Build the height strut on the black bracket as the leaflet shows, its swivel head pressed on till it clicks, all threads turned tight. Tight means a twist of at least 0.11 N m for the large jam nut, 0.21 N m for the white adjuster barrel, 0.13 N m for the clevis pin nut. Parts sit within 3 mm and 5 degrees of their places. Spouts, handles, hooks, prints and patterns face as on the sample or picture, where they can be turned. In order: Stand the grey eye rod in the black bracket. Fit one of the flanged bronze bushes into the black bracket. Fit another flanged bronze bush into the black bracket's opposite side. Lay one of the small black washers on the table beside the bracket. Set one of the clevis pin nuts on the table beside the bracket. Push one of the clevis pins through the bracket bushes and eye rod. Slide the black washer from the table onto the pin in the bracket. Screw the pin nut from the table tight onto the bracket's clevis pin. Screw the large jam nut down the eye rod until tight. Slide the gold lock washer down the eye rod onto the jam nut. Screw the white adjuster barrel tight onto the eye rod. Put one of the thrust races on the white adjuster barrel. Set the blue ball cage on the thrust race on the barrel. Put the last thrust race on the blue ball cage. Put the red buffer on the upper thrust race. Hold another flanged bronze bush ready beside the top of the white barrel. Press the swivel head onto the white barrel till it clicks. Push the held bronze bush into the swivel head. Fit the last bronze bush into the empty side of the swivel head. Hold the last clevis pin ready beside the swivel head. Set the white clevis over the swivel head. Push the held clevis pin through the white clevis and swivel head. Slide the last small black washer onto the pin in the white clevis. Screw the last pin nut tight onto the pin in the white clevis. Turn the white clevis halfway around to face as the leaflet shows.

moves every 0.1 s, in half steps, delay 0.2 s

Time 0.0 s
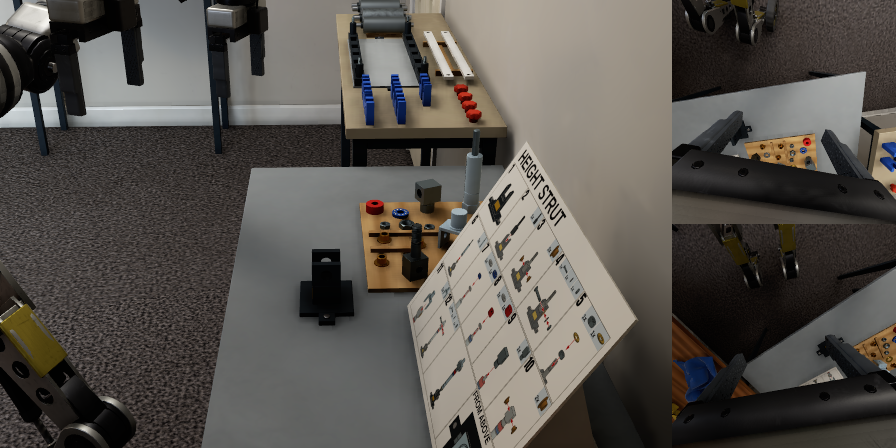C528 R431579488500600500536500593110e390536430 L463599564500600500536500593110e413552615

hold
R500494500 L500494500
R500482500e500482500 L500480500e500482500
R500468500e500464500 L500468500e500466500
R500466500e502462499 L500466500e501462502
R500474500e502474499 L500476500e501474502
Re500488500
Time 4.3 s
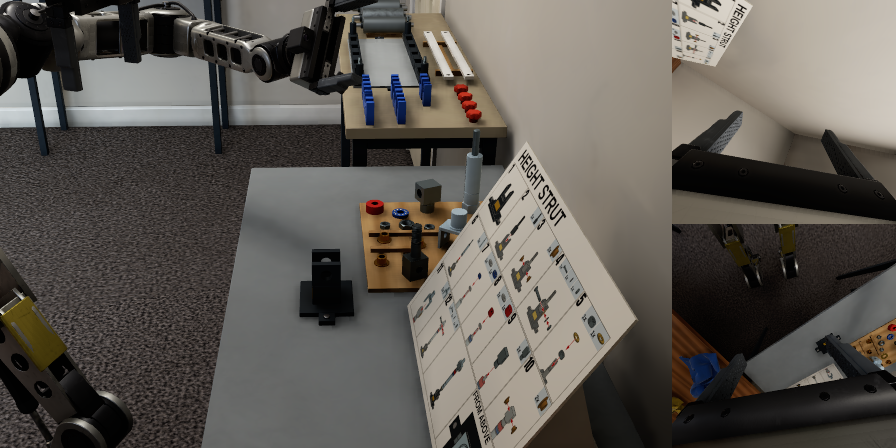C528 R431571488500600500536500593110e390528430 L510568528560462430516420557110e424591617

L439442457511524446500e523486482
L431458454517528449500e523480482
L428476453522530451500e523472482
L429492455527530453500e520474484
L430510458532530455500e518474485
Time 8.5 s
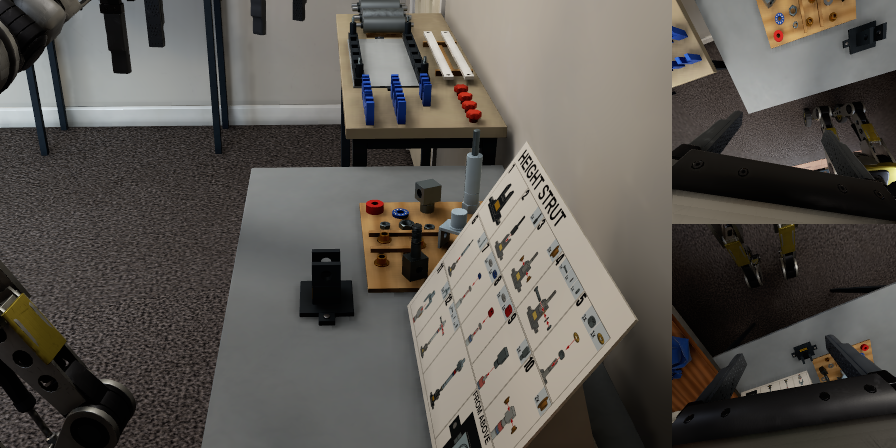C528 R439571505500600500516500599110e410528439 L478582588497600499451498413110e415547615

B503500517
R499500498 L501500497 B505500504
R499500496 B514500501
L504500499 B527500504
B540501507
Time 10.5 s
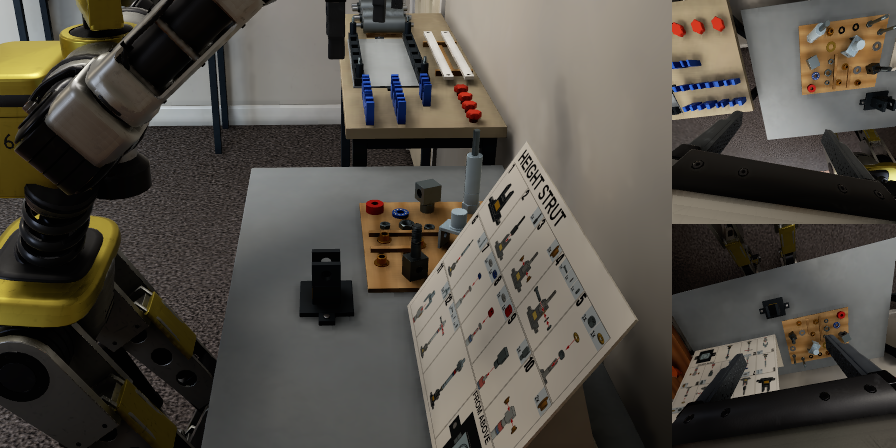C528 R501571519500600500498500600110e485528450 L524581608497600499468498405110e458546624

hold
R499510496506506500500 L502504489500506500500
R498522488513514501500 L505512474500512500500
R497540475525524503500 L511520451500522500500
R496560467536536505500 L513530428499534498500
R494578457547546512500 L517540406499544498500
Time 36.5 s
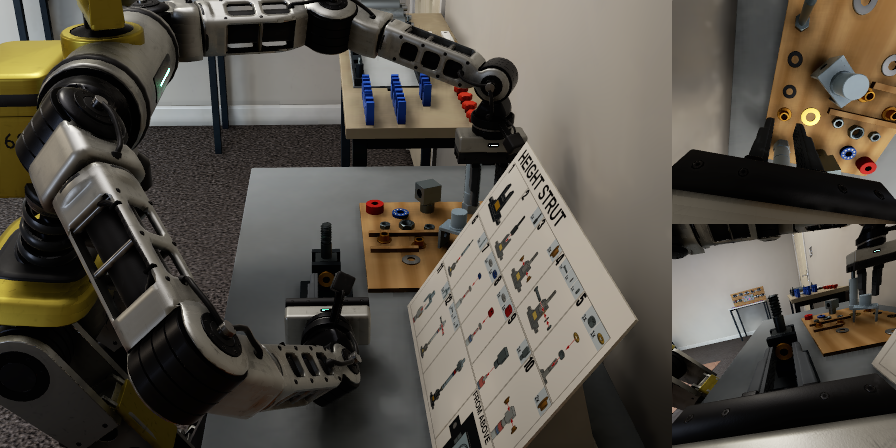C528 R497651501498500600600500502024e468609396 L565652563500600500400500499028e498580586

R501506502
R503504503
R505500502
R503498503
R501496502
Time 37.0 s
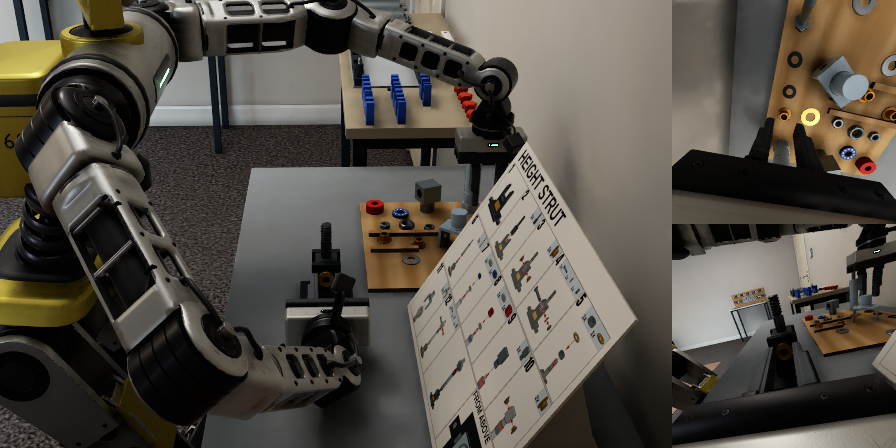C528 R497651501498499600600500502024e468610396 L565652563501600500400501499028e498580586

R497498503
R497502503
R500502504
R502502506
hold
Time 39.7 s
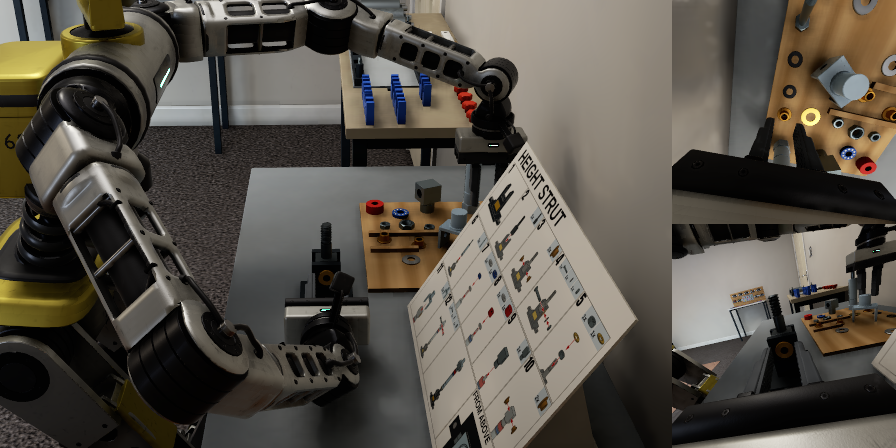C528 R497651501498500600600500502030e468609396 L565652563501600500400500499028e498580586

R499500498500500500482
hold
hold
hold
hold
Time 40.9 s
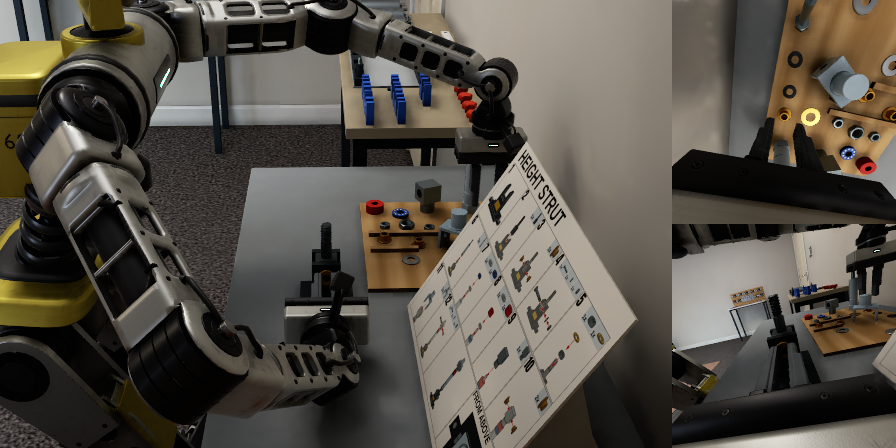C528 R497651501498500600600500502012e468609396 L565652563500600500400500499028e498580586

R500500517
R500500522
R499500526
R500500528
R501498530
hold
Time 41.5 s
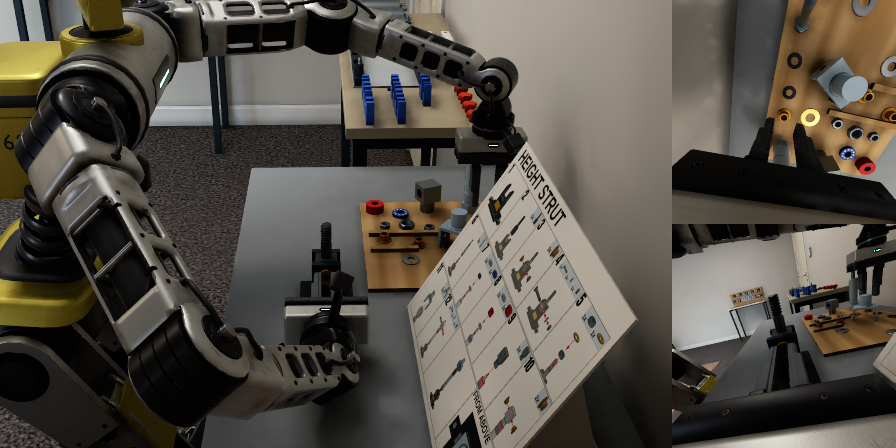C528 R497651502499500600600500501012e468610396 L565652563501600500400501499028e498580586

hold
R500498523 L501506504
R500498522 L501514504
R501498513 L500524504
R500498506 L500532504501498502500
R501498497 L500534504
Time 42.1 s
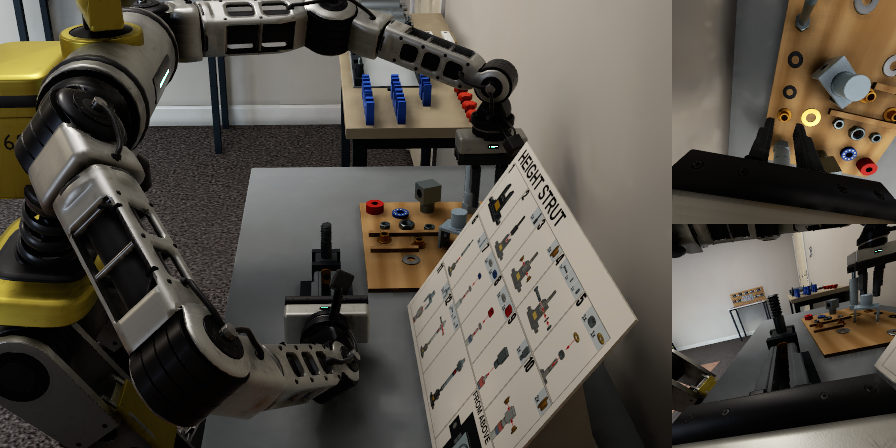C528 R497651502498500600600500502012e468610397 L565653563501600500400501499028e498580586

R501498491 L500532500
R499500487 L500524500
R500502489 L499516498
hold
hold
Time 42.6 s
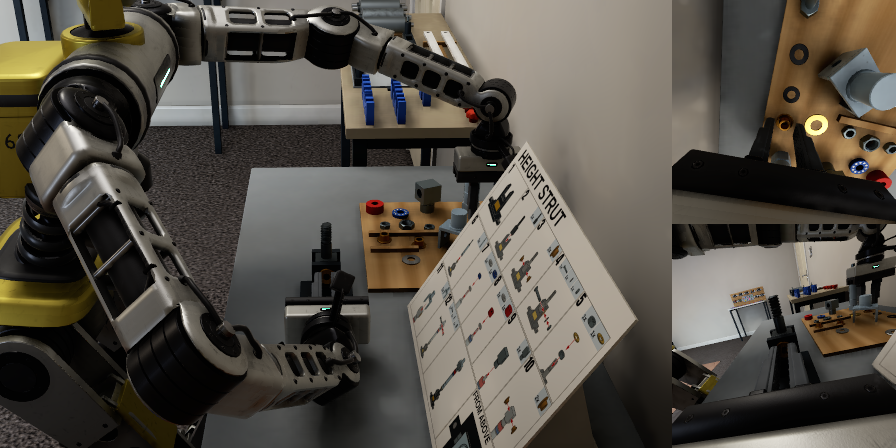C528 R497651501498500600600500502012e467609396 L565661564500600500400500498028e499585584

L501500502500500500472
hold
L500500500
hold
hold
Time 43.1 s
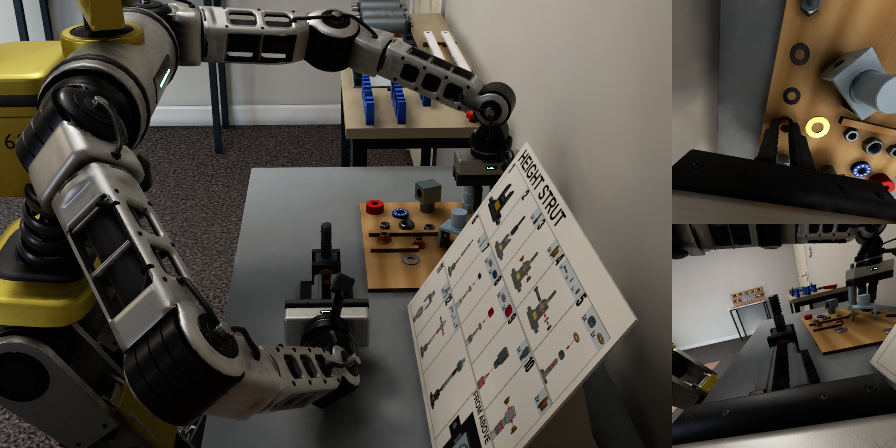C528 R497651500498500600600500502012e467609396 L565662564500600500400500498015e499586583

hold
R500500494 L500488500
R499496487 L499476498
R499484487496500500500e499476487 L492466497
R499470492489500500516 L480462493500498500500
R500448496481500501500 L463450487498494501500
R497430497474500499500 L442444477498492501500e479440551
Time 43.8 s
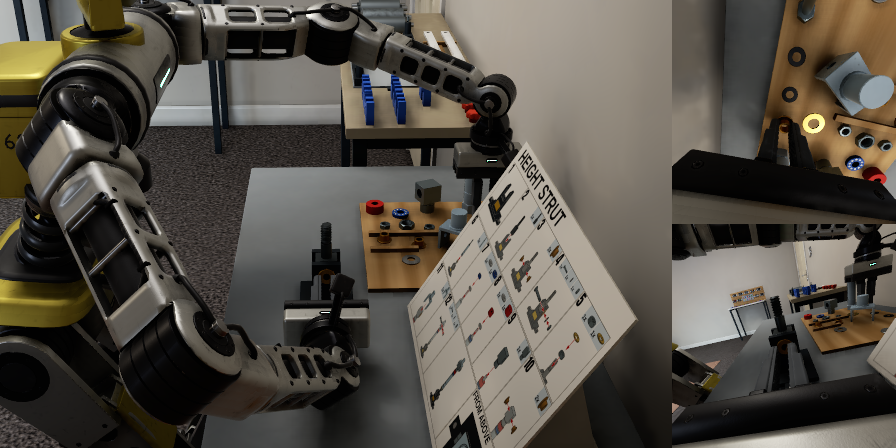C528 R497650498498501600600500502012e466606394 L564658563500600500400500498015e498583585

R495426498468498500500 L425452471500490500500e474438551
R497432497463498499500e492420479 L415464468501488502500
R497448497459500499500e498424490 L417476468499488503500
R496470495455500500500e514418503 L424488469499490503500e488486520
R498482494453500501500e525412514 L432494473501490502500e484480519
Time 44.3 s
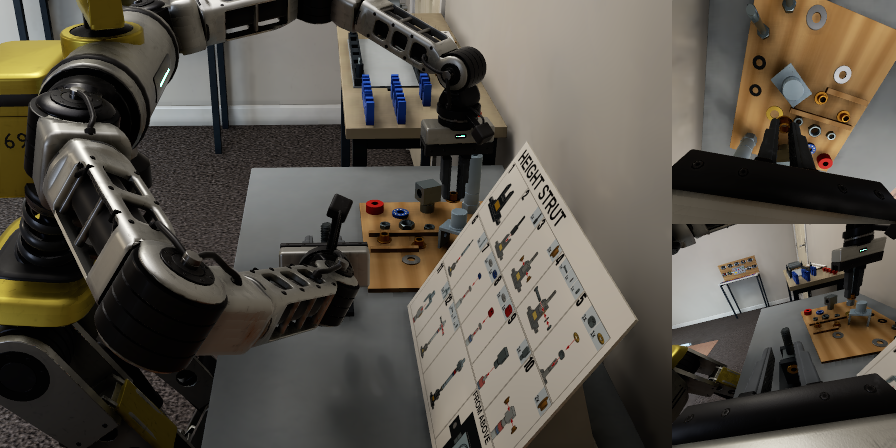C528 R496632497498528596600500502028e465587387 L548645557500600500401500489015e492568599

R497488493449500500500e529406525 L432496473500490500500
R496498489442500501500e537400541 L424498469500490500500
R497506486438500500500e546408557 L418502470500488500500
R498510484431502499500e551414572 L411508464500486500500
R497510480422502498500e558412602 L401516459499486503500
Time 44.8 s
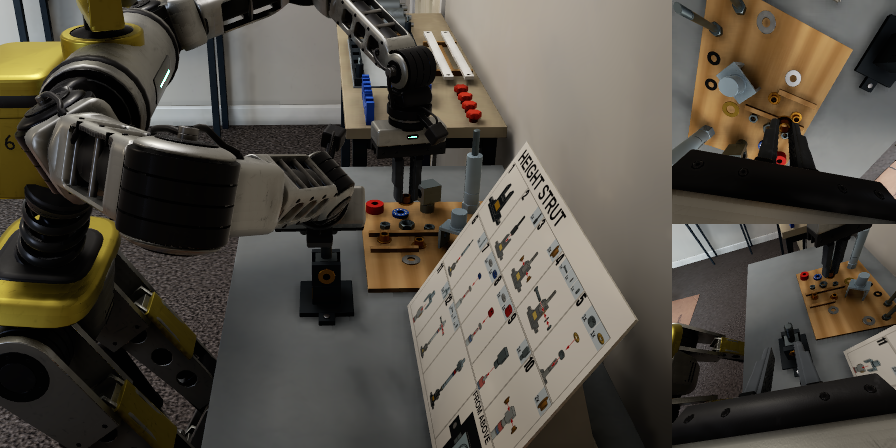C528 R495628495498568573600500503028e471563393 L527643549500600500402500480015e488563604

R497506480425502499500 L399532460499486503500
R498502484435502499500 L407548465500486500500
R498502488452500499500 L427556472500490500500
R497502493470500499500 L452556480500494500500
R499500496485500499500 L474552489500496500500
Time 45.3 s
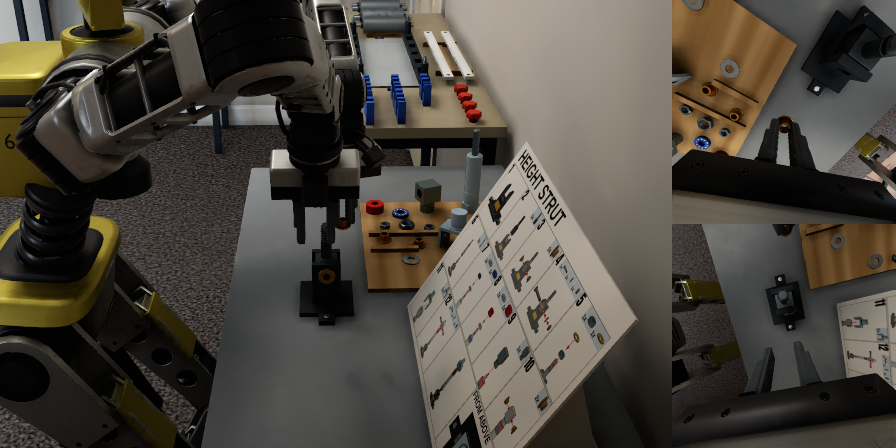C528 R494629490500599515600500502028e485540420 L501650538500600500406500467015e490563602

R499500498 L490546495
L497534499
L502522499
L503510501
L501504502
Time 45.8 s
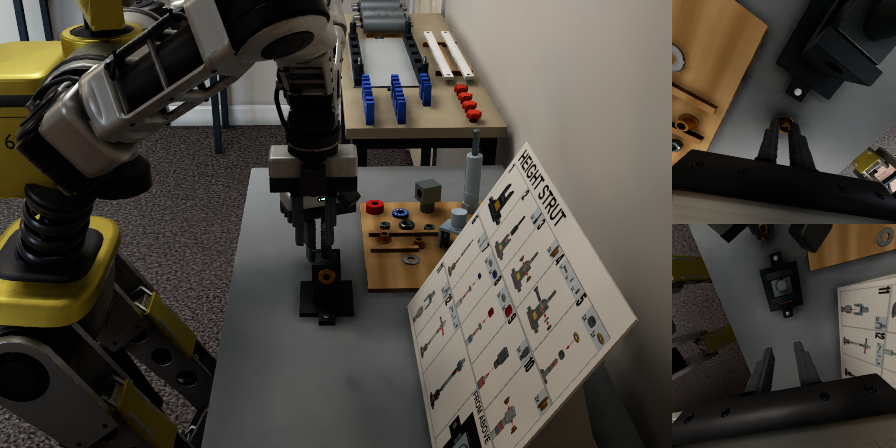C528 R494630489500600500600500502028e487537428 L494663535500600500407500464015e494571597

hold
hold
L500500500
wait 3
L500500500500500500513
hold
hold
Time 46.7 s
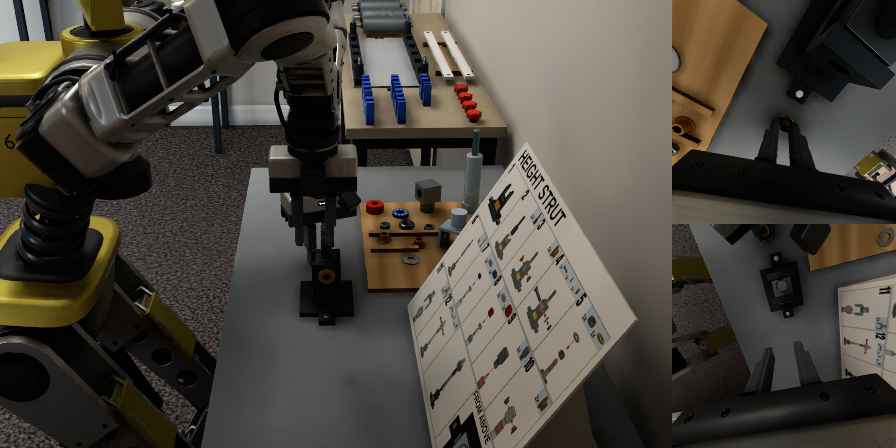C528 R494630489500600500600500502028e487537428 L494664535500600500407500464017e494572597

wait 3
L500492500
L499484503
L500480504496500501500
R499500503 L499478509492502501509
R501500513 L497470520480506499500
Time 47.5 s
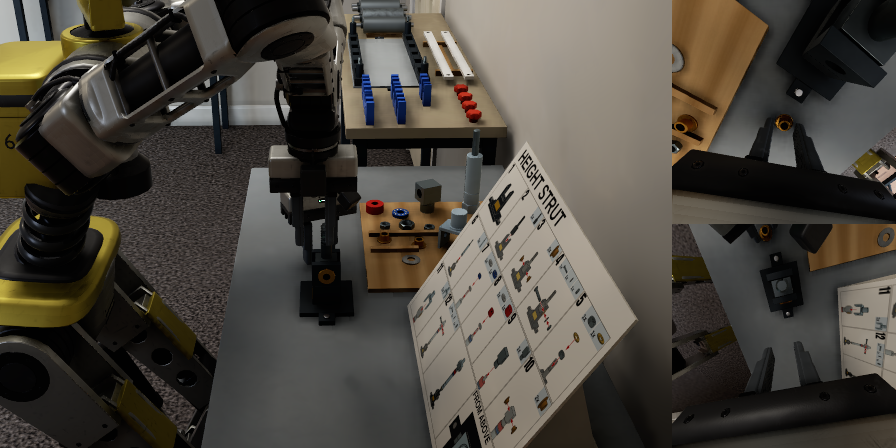C528 R494630489500600500600500502028e487537428 L494663535500600500407500464028e493571597

R499500526 L496458534471510498500
R499500548 L495446547463514497500
R502500566 L493436554455516496500
R503500585 L492430557451516495500e343514605
R501500598 L494428556450516493500
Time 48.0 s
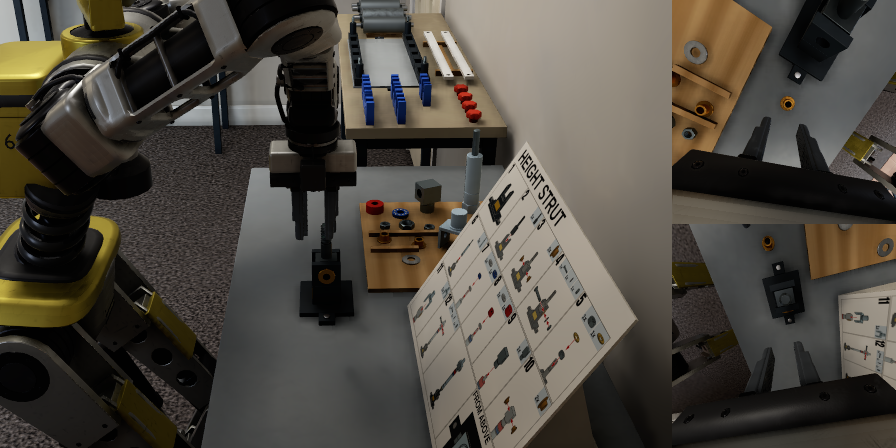C528 R494630495500600500600500502028e489537434 L493652543500598478404494472037e477568618

R502512604e518514602 L494426558449518490500
R502528606e516526608 L493424565448518488500
R502552594e515542599 L494426562453514488500
R501576570e513554585 L494436552459510488500
R503582548 L495454538469508491500
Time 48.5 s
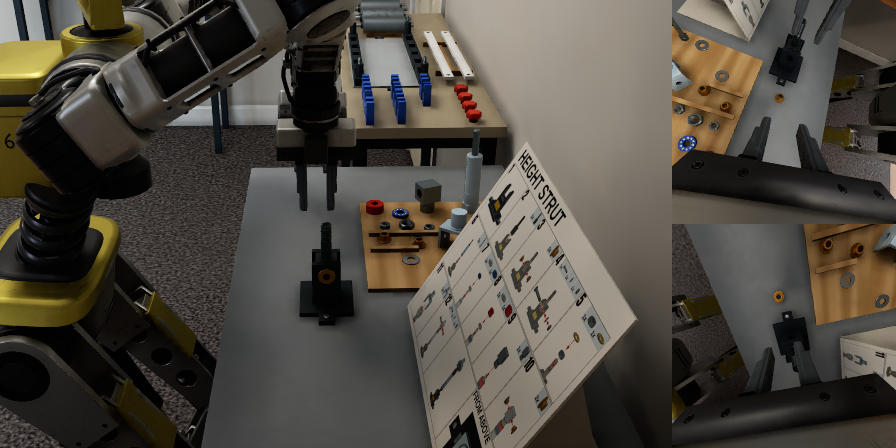C528 R494633522500600500600500502028e494541460 L491632559501576435401494490037e434578638

R501572532e514560537 L497472525481506495500
R502554516e517558515 L499484513490504497500
R502536506e513542501
R501520502e508526499
R499508498500500500500e502508499
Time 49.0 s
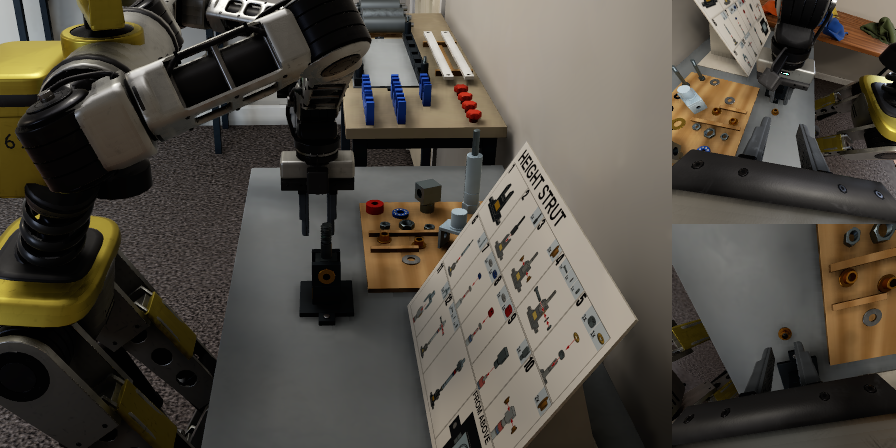C528 R494651535500600500600500502028e498557475 L490620569502557418400500498037e421584638

hold
hold
hold
hold
R502506499
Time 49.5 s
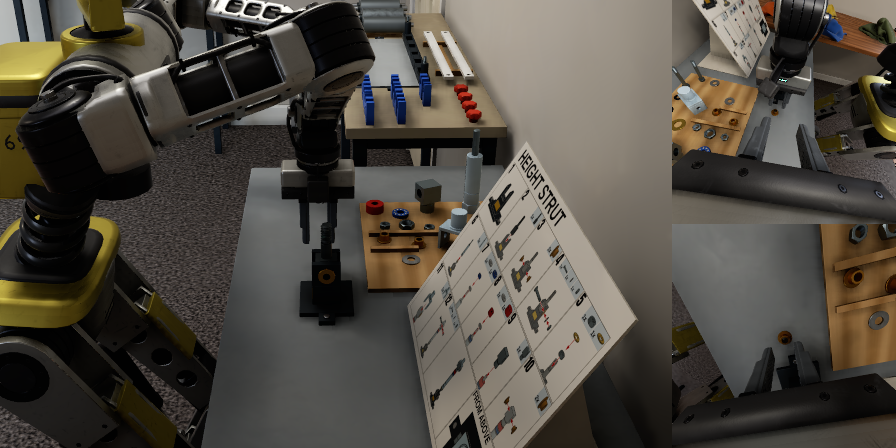C528 R494654535500600500600500502028e499560475 L490620569502557418400500498037e421584638

R503512501
R501520502e506524500
R500528500e511540496
R502534499e508536499
R502532499e506536500
R500524500e506530493
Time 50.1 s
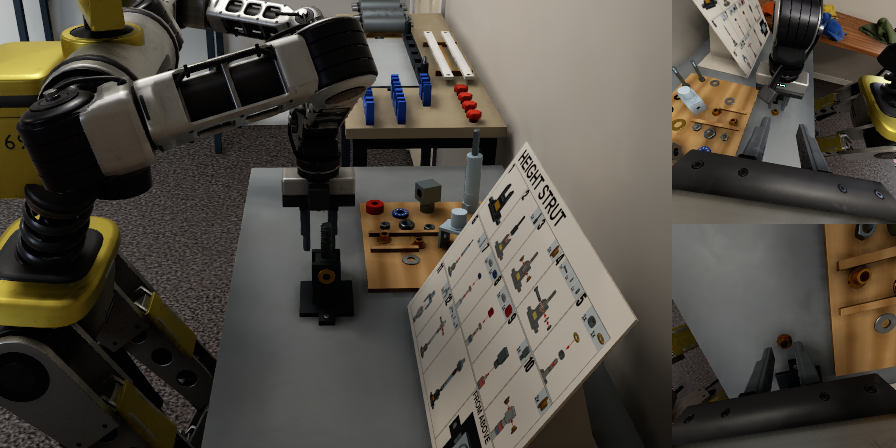C528 R494658535500600500600500502028e500565474 L490620569502557418400500498037e421584638

R500514500e504520494
R500506500e502512499
hold
hold
R500500500500500500472
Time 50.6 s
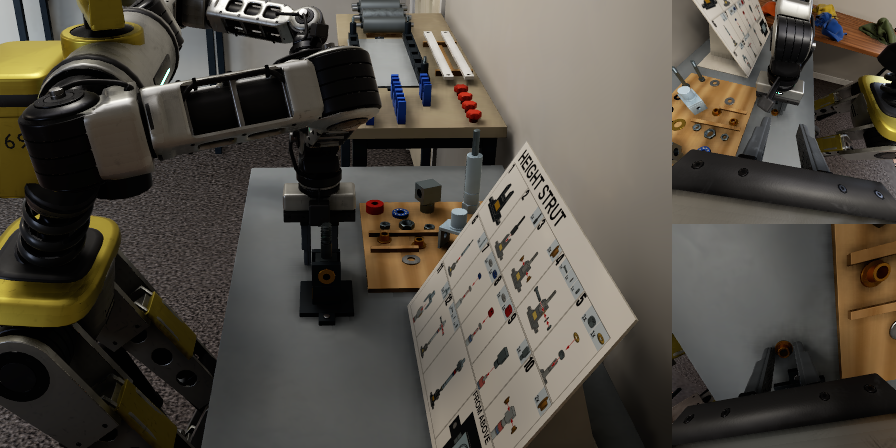C528 R494664535500600500600500502028e501571474 L490620569502557418400500498037e421584638

hold
hold
hold
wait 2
R498488501
R498472501 L499500498
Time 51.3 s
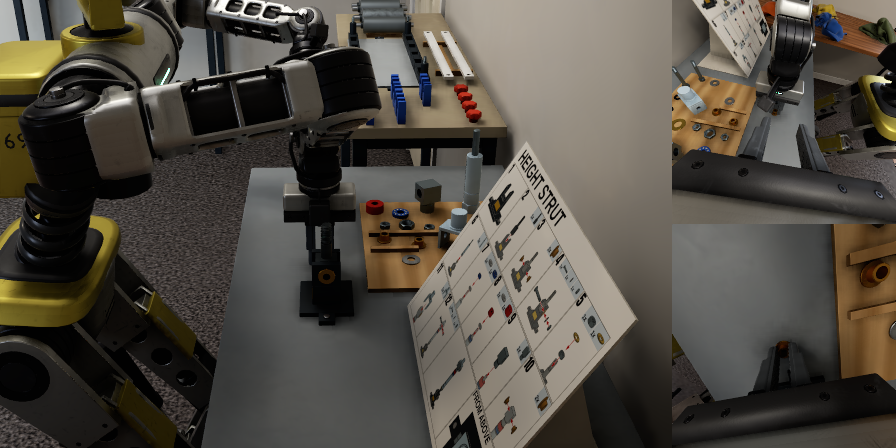C528 R494664535500600500600500502015e501571474 L490620569502557418400500498037e421584638

R501448497 L502500489498500501500
R502424493502500499500 L506502476494500502500
R500400489503500501500 L510502453490500502500
R500386483504500500500 L516502431487500499500
R500388468511500500500 L523502410482500498500
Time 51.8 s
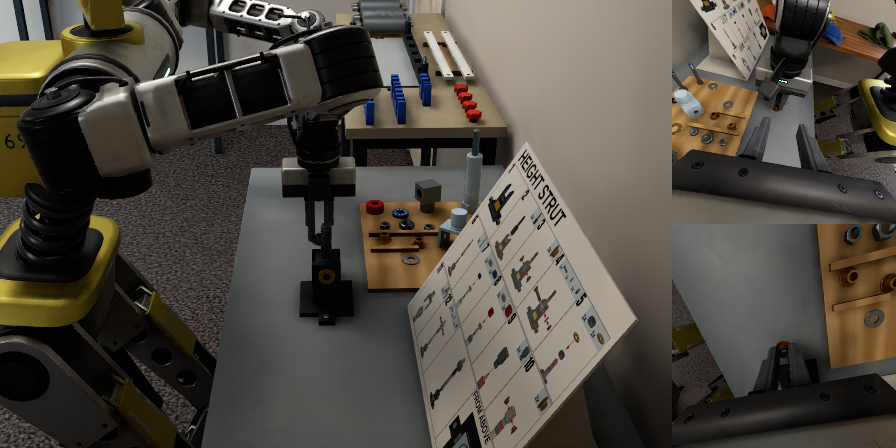C528 R494650534501600501600499502015e501564470 L491620565501555416400499498037e423583638

R503402452520500501500 L525504394478500500500
R507428429531500503500 L527504387476500499500
R509450411541500501500e470500323 L527504387476498499500
R509472407546500502500e450520314 L525504394478498500500
R508488409548500501500e430546323 L523502403478500500500
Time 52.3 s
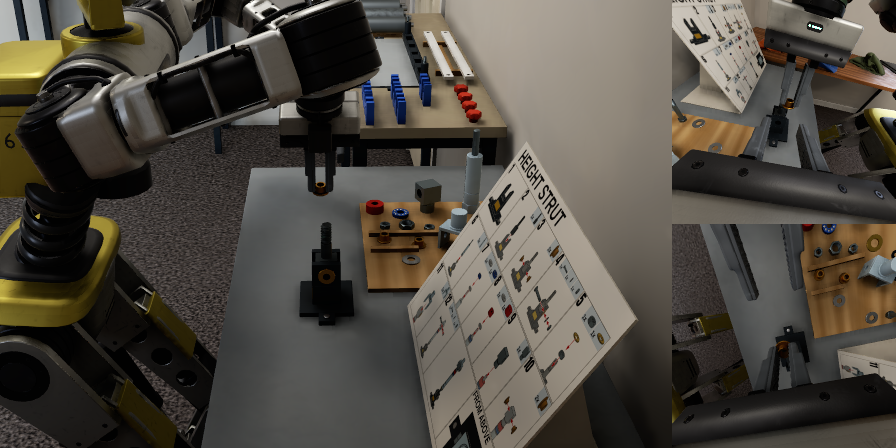C528 R495624520500598521600500502015e499551444 L497621538501538407400500499037e445576636

R511496418552500501500 L523500414480498499500
R515498432561500502500 L519500428485498499500
R515498445565500503500 L516500440487500499500
R516500468565500501500 L510500460489500500500
R517502494562500500500 L506500476494498500500
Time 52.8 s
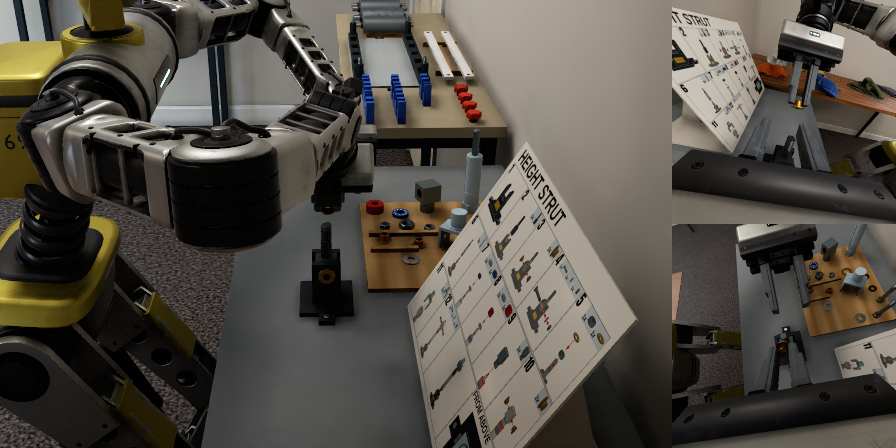C528 R498621498498574567600501502015e478567397 L503622514502522402400499498037e467584627

R517504504559500499500 L505500485
R517504511558500499500 L503500492497500499500
R515504518558500499500 L501500497
R512502519551500500500
R510502515539502500500
